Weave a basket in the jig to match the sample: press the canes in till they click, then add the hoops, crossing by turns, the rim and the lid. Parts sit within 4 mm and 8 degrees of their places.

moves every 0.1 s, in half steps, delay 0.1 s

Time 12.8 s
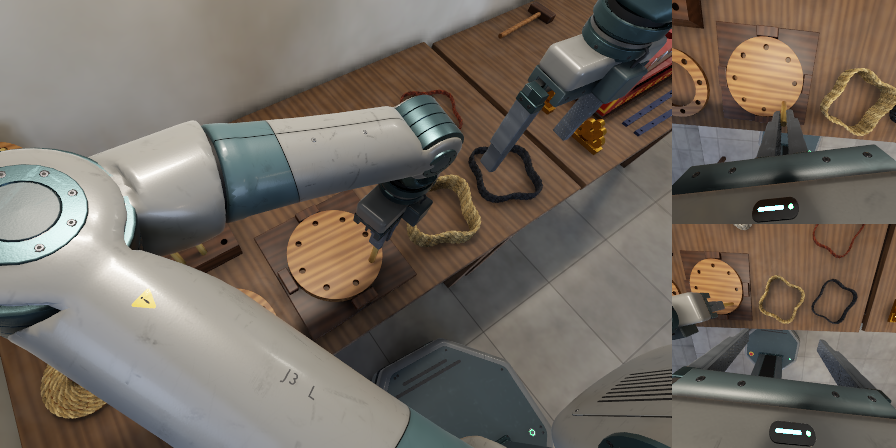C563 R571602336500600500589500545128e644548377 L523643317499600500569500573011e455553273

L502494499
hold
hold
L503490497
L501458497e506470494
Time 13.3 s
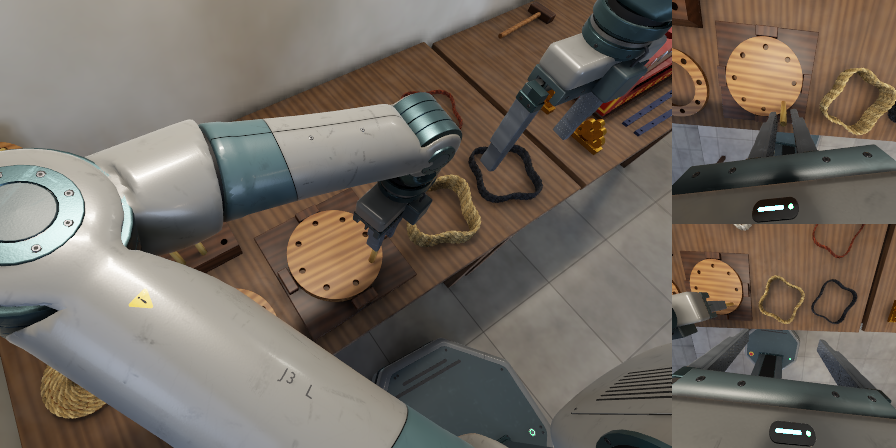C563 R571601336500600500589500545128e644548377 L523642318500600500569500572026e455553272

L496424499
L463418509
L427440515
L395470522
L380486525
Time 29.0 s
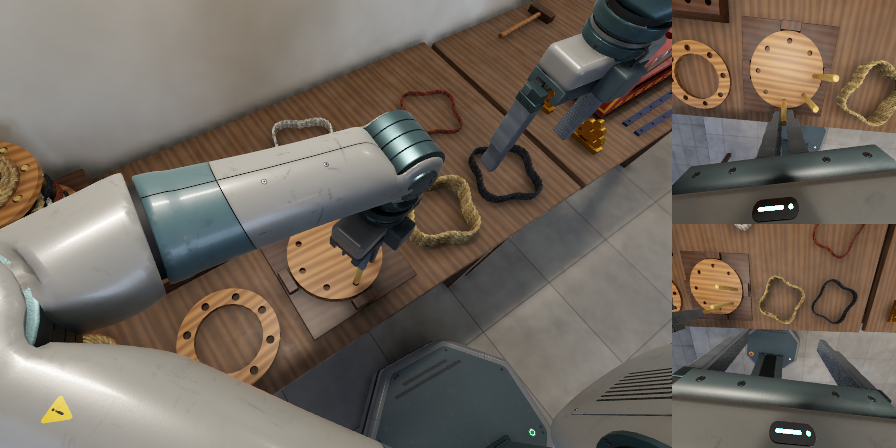C563 R571602336500600500589500545128e644548377 L515638306500600500569500572011e448552258

L502532499
L502534499
L502524499
L502522499
hold
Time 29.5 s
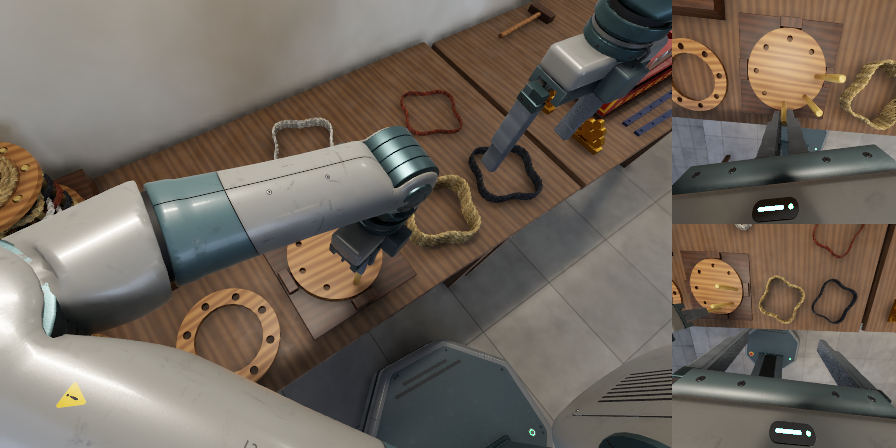C563 R571601336500600500589500545128e644548377 L515643306499600500569500572011e448554259

hold
hold
L502504499
L502498499500500500515
L502496499
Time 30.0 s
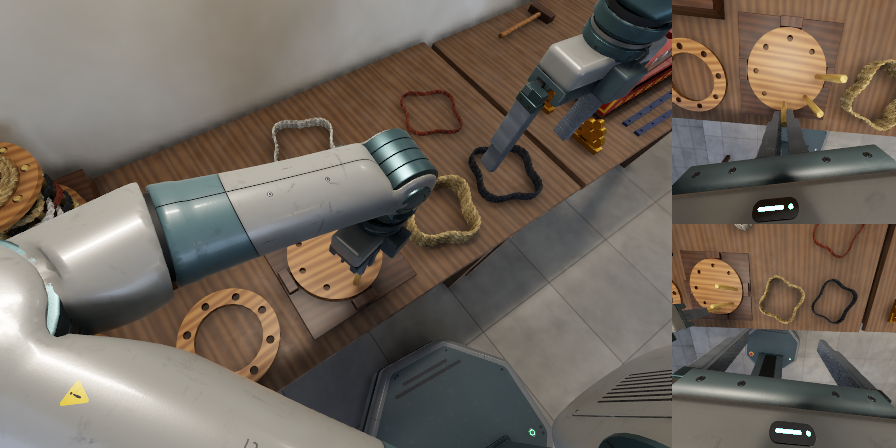C563 R571602336500600500589500545128e644548377 L515643306500600500569500572013e448554259

hold
hold
L503488497
L502456499
L496422501
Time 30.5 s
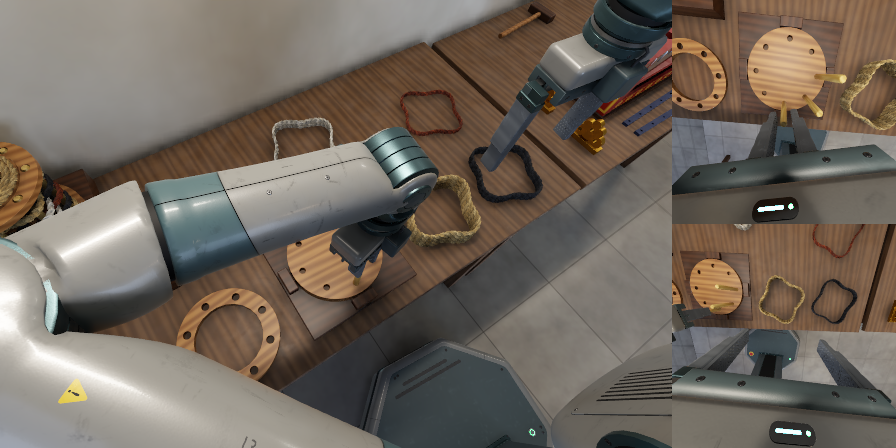C563 R571601336500600500589500545128e644548377 L515642306500600500569500572026e448554259

L463418511
L426438519
L393468529
L380486533e480516441
L376496534
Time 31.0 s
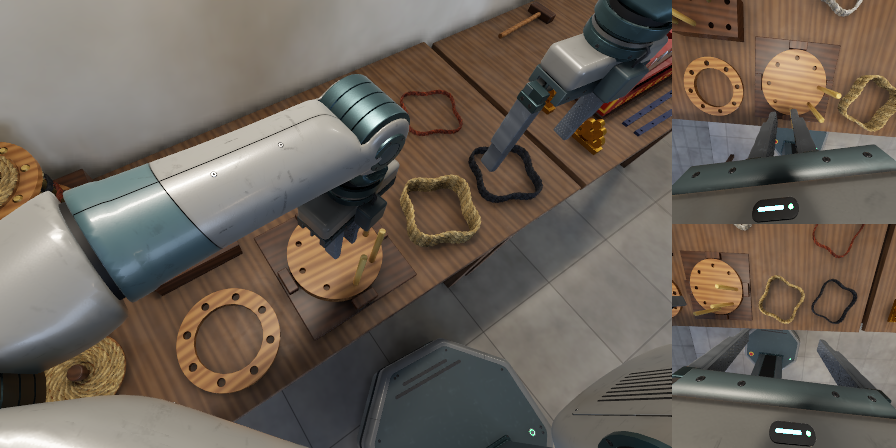C563 R571601336500600500589500545128e644548377 L502630310500600500569500572026e446550249

L377500536
L379500536
L379502536
L377504536
L377504536e497512499
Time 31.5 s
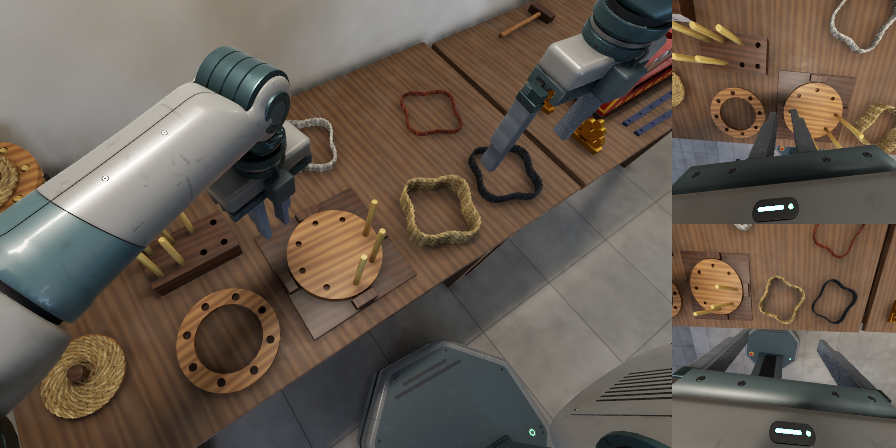C563 R571601336500600500589500545128e644548377 L476630317501600500569500572026e443555240

L377506536e499512509
L379506536e501508515
L379508536
L383508534
L399506531
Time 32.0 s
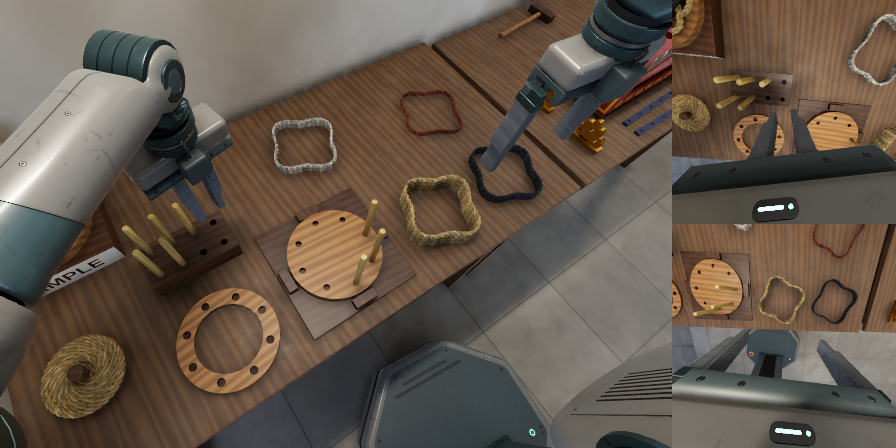C563 R571602336500600500589500545128e644548377 L449632325501600500569500572026e442557240

L417506524
L450502515
hold
hold
hold
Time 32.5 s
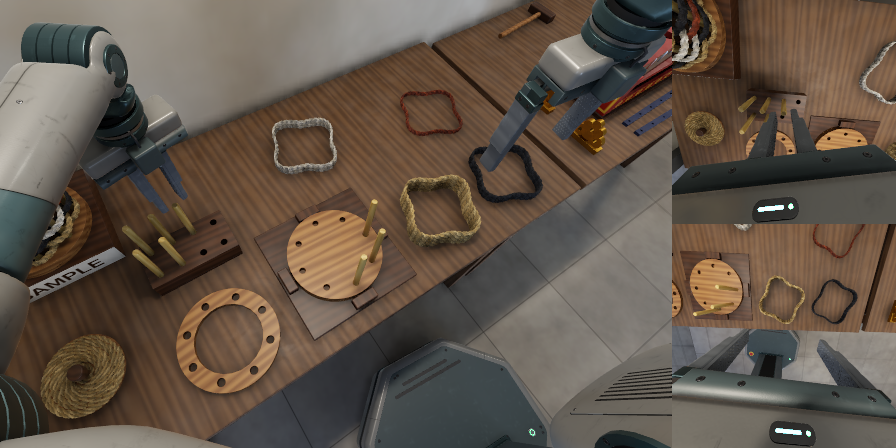C563 R571602336500600500589500545128e644548377 L435633329500600500569500572026e442560244

hold
L503524501
L501550502
L502564499e499524515
L500556500
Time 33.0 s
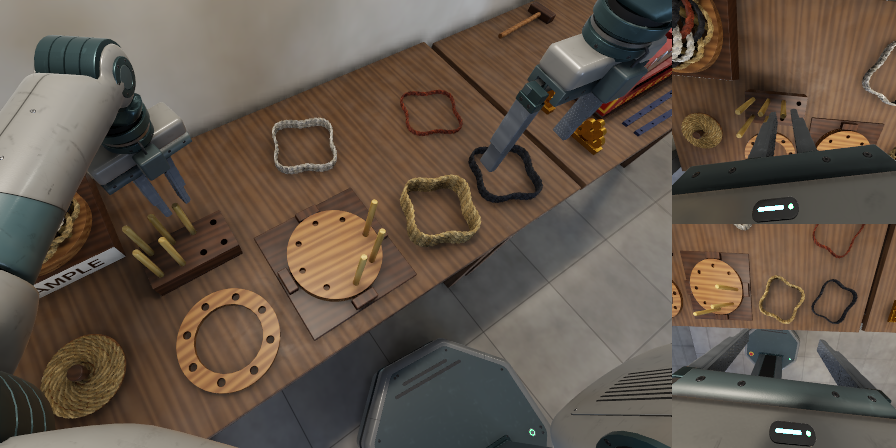C563 R571602336500600500589500545128e644548377 L435638329500600500569500572026e442561244

L502534499500500500500
hold
hold
L504498499500500500474
hold
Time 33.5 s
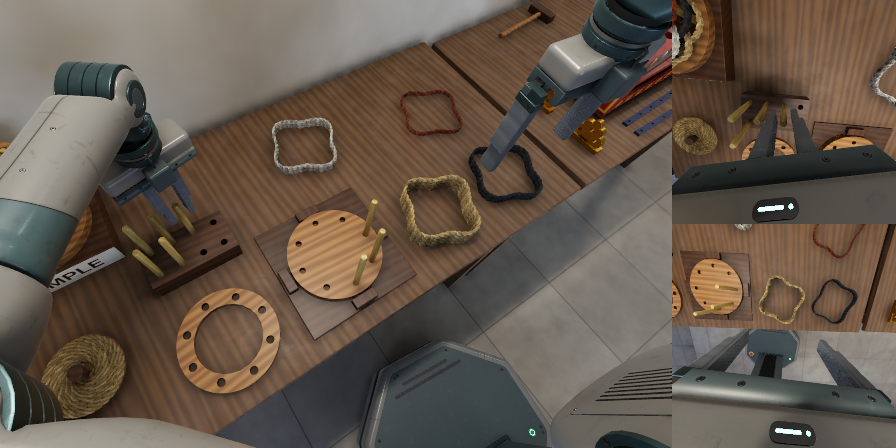C563 R571602336500600500589500545128e644548377 L435644329500600500569500572025e442564245

hold
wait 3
L504474499
L504450499
L502428499
L511426500
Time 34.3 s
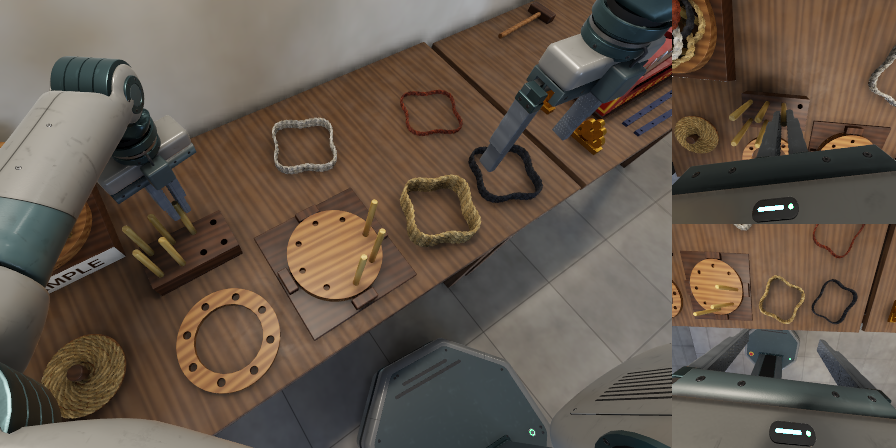C563 R571602336500600500589500545128e644548377 L435641329500600500569500572011e442563245

L542438505
L582456512e510472516
L615476515e511476526
L631490518e514476535
L637498516
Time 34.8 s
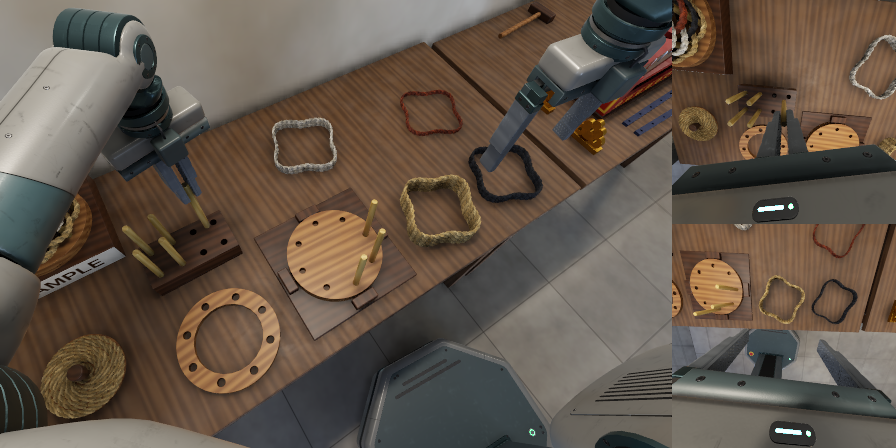C563 R571602336500600500589500545128e644548377 L445630331499600500569500572011e443557246

L637504516
L635506517
L636508519
L635508517e527488567
L635510517e534484573
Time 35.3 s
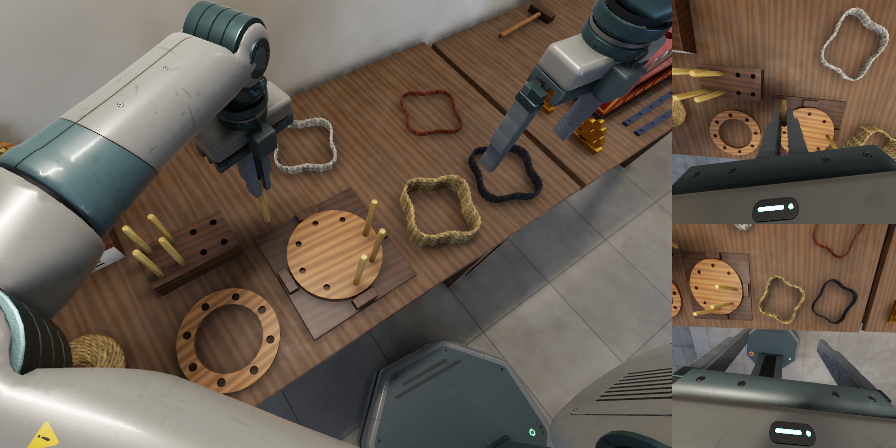C563 R571602336500600500589500545128e644548377 L474631335499600500569501572011e447554255

L635510517
L631512516
L615512515
L593510512
L560504507
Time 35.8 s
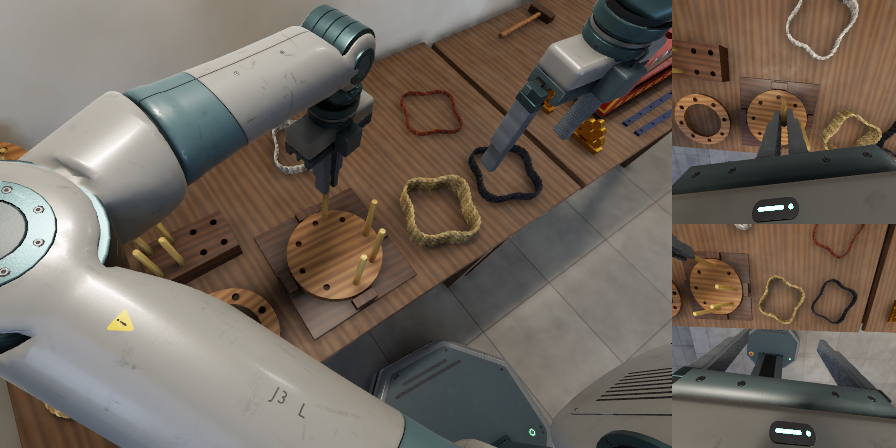C563 R571602336500600500589500545128e644548377 L502634339499600499569501572011e454551270

hold
hold
hold
hold
hold
